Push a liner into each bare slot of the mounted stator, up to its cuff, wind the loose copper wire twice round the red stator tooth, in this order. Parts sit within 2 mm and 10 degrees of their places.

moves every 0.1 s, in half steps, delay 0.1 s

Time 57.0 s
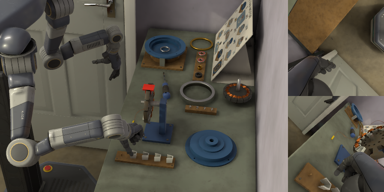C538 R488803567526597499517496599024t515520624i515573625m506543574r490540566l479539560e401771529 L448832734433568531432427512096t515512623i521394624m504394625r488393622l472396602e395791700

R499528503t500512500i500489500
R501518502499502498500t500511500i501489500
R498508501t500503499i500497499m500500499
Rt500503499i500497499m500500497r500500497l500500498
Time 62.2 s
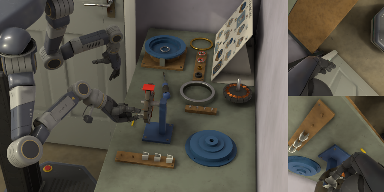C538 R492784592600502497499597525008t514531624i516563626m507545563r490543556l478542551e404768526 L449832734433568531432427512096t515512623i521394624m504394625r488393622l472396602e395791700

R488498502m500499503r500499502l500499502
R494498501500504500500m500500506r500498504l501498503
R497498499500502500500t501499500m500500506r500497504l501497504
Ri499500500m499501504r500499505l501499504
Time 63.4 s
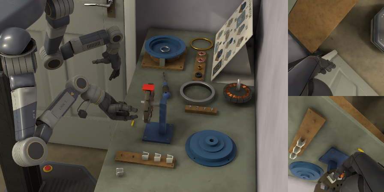C538 R490784593599504488499596527013t515528624i515566626m506544573r490541566l479539559e406772530 L448832734433568531432427512096t515512623i521394624m504394625r488393622l472396602e395791700

R466496496519520501500t500491500i500509500e467522519
R465496490535538501500e460536539
R471496484551554501500e456548557
R479496480559564499500e459552569
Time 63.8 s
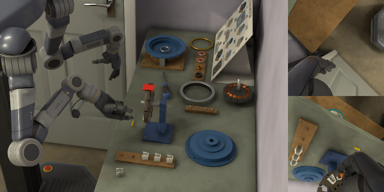C538 R484784591596508473504591540023t515521624i515573626m506543574r490541566l479539559e400777535 L448832734433568531432428512096t515512623i521394624m504394625r488393622l472396602e395791700

R485494477563566497500e463546573
R488496475563568494500e469540571
R491496473564568491500e474532568
R493498472565566489500e477524561
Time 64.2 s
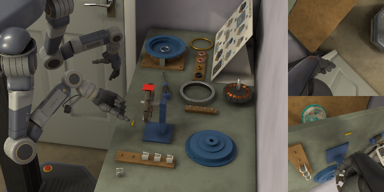C538 R480784585574528439533564569026t515519624i515575626m506543574r490541566l479539559e392787550 L448832734433568531432427512096t515512623i521394624m504394625r488393622l472396602e395791700

R494498469564566487500e486514540
R493498467562566484500e493508525
R495500466561566482500e495502507
R495502466563566481500e495496491
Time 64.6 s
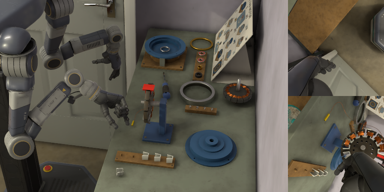C538 R478784578543556429573525564026t515519624i515575626m506543574r490541566l479539559e388791560 L448832734433568531432427512096t515512623i521394624m504394625r488393622l472396602e395791700

R494502464563566478500e492490474
R495504462561566475500e487484461
R492504461560564473500e484476443
R492506461562564472500e480464428
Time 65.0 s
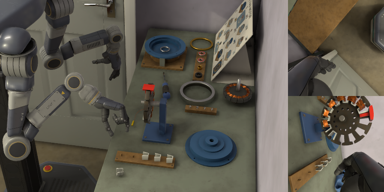C538 R476786570522582447597489523026t515519624i515575626m506543574r490541566l479539559e386789555 L449832734433568531432427512096t515512623i521394624m504394625r488393622l472396602e395791700

R492510461563564469500e473456428
R490514462561564466500e464448433
R487516461559564467500e464448440
R487518461560564464500e464448449
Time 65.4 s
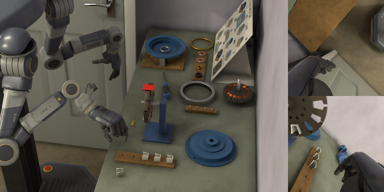C538 R475789563524595478589469467026t515519624i515575626m506543574r490541566l479539559e380779540 L448832734433568531432427512096t515512623i521394624m504394625r488393622l472396602e395791700

R488524463559564462500e465448458
R487530461557564459500e469450465
R487536461554562458500e473456472
R487546464549554461500e479466480
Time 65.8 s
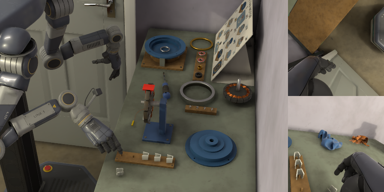C538 R473794555546588503552475418026t515519624i515575626m506543574r490541566l479539559e372768530 L448832734433568531432427512096t515512623i521394624m504394625r488393622l472396602e395791700

R489554467543546467500e486476487
R492552477528530477500e500486488
R496540489514516488500e511490487
R498522497e511496491
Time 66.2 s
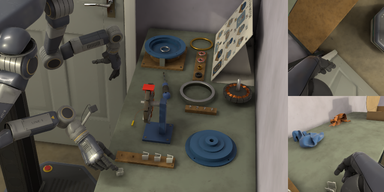C538 R472805549568573509518495402026t515519624i515575626m506543574r490541566l479539559e369762526 L448832734433568531432427512096t515512623i521394624m504394625r488393622l472396602e395791700

hold
hold
hold
hold
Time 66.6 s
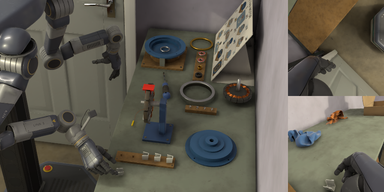C538 R472808548570571509516497401026t515519624i515575626m506543574r490541566l479539559e371762525 L448832734433568531432427512096t515512623i521394624m504394625r488393622l472396602e395791700

R504514500503500501500t500505500i500494500e515494489
R510530497505498502500t500513500i500486500e529488482
R510526497504498503500i500486500e522492486
R504516500t500511500i500492499e511500496
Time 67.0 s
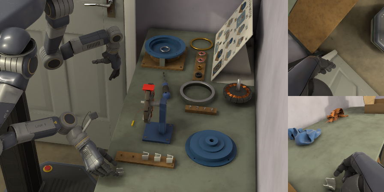C538 R473811548569571510516499401018t515524624i515569626m506543574r490541566l479539559e374760523 L448832734433568531432428512096t515512623i521394624m504394625r488393622l472396602e395791700

R501506502t500503500i501494499
Rt500501499i501494498
Rt500503498i501492498m500500497r500500497l500500498
Rt501505498i501494498
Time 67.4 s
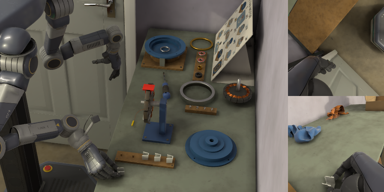C538 R474813548569572511516499401008t515530625i515561626m506543574r490541566l479539559e375760523 L448832734433568531432427512096t515512623i521394624m504394625r488393622l472396602e395791700

Rt501507498i501494499m500500497r500500497l500500497
Rm500500497r500500497
Rm500500497l500500498
R498498501
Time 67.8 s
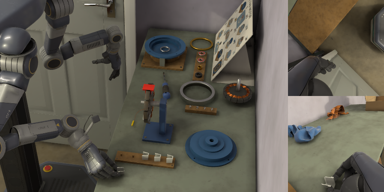C538 R474813548569572511516499401007t515530624i516560626m507543570r490540562l479539556e375760523 L448832734433568531432427512096t515512623i521394624m504394625r488393622l472396602e395791700

R498488501t501506499m500500497r500501498l500501498
R498474501
R497462499
R498454501498496501500
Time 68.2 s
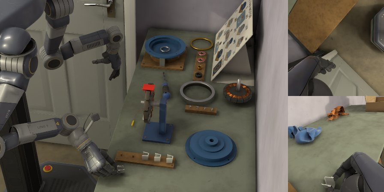C538 R474811548569572511517499401007t515530624i516560626m507544567r490541560l478540554e375760522 L448832734433568531432427512096t515512623i521394624m504394625r488393622l472396602e395791700

R501450506491482508500
R504450511478468517500
R506456519465452524500e546424451
R509462527456440527500e554416453
